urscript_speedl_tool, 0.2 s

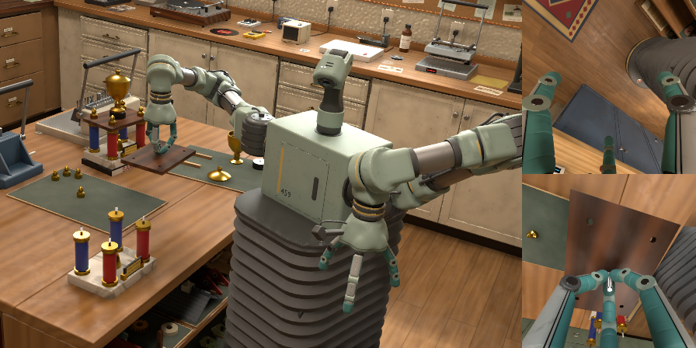R -227 792 1859, 0 100 0, 77 0 -64, 2, tips 0 -9 146, 9 5 146, -7 4 146. L 248 717 1110, 0 100 0, -69 0 73, 142, tips 0 82 147, 71 -41 147, -71 -41 147. Base. Camera 1019, 4 41 91, 100 -9 0

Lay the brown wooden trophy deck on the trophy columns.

speedl(in_tool([-0.213, 0.157, -0.001, 0.00, 0.00, 0.02]), a=5) # right
rq_move(255) # right
set_thumb([0.000, 0.000, 0.000]) # right
set_index([0.000, 0.000, 0.000]) # right
set_middle([0.000, 0.000, 0.000]) # right
speedl(in_tool([0.000, 0.000, 0.000, 0.00, 0.00, 0.00]), a=5) # left
rq_move(0) # left
set_thumb([0.000, 0.000, 0.000]) # left
set_index([0.000, 0.000, 0.000]) # left
set_middle([0.000, 0.000, 0.000]) # left
set_base([0.000, 0.000, 0.00])
